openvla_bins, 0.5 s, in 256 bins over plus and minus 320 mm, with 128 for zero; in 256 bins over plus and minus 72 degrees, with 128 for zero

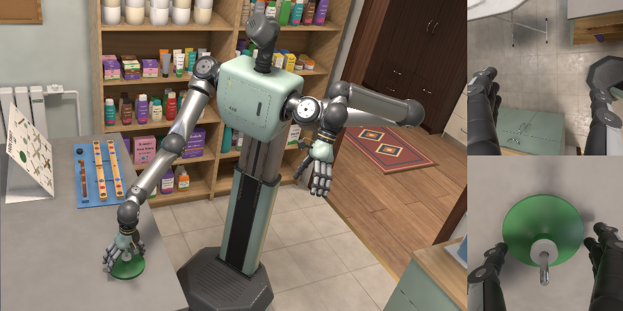R -406 387 1598, -17 81 56, -80 22 -56, 113, tips 0 -66 147, 23 75 146, 0 65 148, -23 74 146. L 240 89 1366, -34 92 19, -34 -31 89, 126, tips 0 76 145, 23 -74 147, 0 -74 147, -23 -74 147. Base. Camera 2151, 14 -82 -56

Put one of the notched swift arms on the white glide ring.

129 125 126 128 128 128 240 128 130 127 128 126 128 128 127 128 128 126 128 128 128 128 128 128 128 255 128 128 128 128 128 128 128 128 128 128 128 128 128 128 128
